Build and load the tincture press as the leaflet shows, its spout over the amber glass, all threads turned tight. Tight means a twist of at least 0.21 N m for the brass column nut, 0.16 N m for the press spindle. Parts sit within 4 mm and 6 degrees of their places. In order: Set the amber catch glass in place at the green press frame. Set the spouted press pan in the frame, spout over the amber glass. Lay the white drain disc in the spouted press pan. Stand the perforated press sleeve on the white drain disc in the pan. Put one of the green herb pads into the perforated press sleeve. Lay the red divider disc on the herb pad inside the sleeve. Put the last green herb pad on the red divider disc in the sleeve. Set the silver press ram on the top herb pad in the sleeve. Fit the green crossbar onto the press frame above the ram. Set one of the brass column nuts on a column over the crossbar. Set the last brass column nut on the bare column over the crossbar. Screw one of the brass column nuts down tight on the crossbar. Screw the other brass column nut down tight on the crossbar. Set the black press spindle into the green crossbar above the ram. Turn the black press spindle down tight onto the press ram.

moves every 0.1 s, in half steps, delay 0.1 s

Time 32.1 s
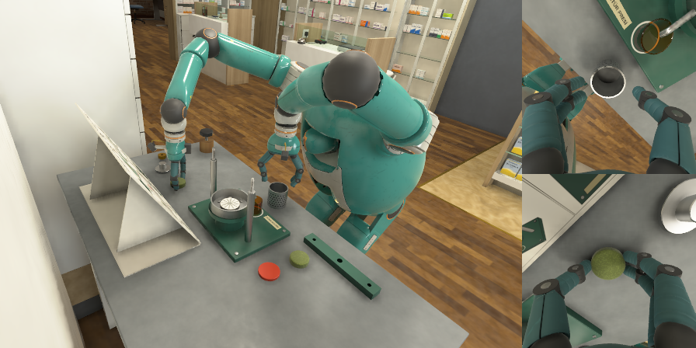C531 R445642467500600500493500600043t500467645i512527646m488528646e460546530 L524624450500600501400500508068t500543646i512458646m488458647e541532385

L500508500
L500508500
L500520502500500502500
L500538502e484512512
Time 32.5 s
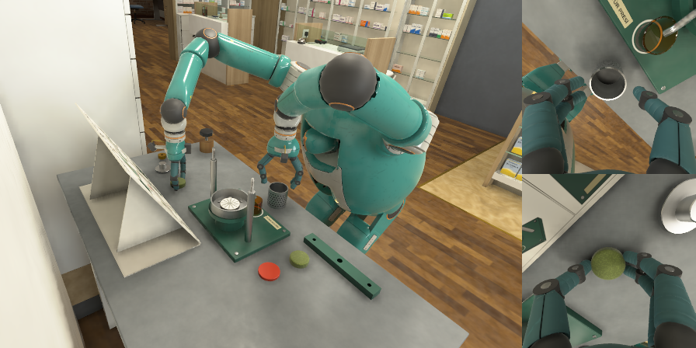C531 R445642467500600500493500600043t500467645i512527646m488528646e460546530 L524626450500600501400500508069t500544646i512457646m488457647e540533385

L500540500e484514512
L498526500e490512503
L498510500
hold
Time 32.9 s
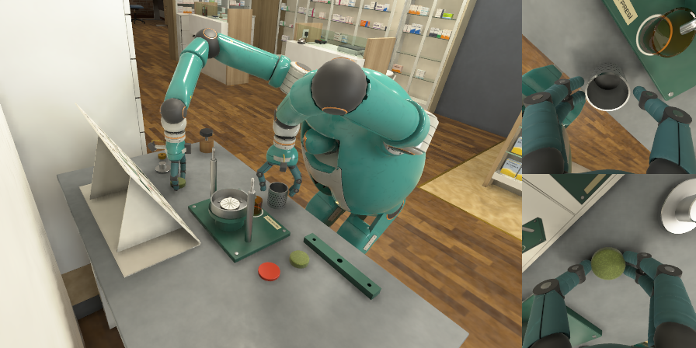C531 R445642467500600500493500600043t500467645i512527646m488528646e460546530 L524633450500600501400500508069t500544646i512457646m488457647e537536387

hold
Lt500499500i500501500m500501500
Lt500495500i500505500m500505500
L500498500
Lt500495500i500505500m500505500
L500500500t500495500i500505500m500505500
